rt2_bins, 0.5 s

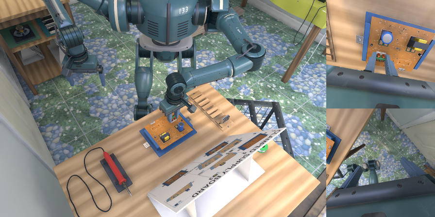R 395 -312 197, 0 0 -100, 0 -100 0, 110. L 454 24 52, 0 0 -100, 58 -81 0, 25. Base. Camera 1014 -30 852, -60 1 -80, 0 100 1

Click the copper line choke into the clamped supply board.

0 128 128 128 128 128 128 0 128 128 113 128 128 128 226 128 128 128
